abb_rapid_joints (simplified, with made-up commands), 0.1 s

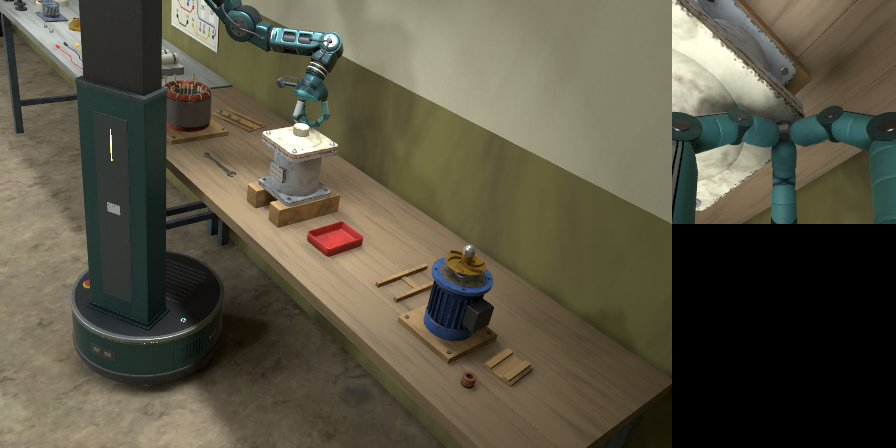R joints 80 41 54 -38 -109 -73, 100 -487 225, -1 0 -100, 97 -26 -1, 7, tips 0 -13 136, 13 7 136, -7 4 136. Torso joints 834. Base. Camera -1611 -1150 986, 82 25 -51, 37 -92 13
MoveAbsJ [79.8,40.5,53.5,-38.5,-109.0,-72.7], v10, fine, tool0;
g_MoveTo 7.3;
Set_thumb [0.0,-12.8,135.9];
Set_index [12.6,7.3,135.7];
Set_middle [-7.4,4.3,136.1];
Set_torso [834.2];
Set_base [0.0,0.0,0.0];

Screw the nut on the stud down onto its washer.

MoveAbsJ [81.6,48.5,37.3,-28.9,-115.0,-47.7], v800, fine, tool0;
g_MoveTo 0.0;
Set_thumb [0.0,0.6,126.5];
Set_index [-2.6,-1.8,123.3];
Set_middle [7.1,-4.4,122.0];
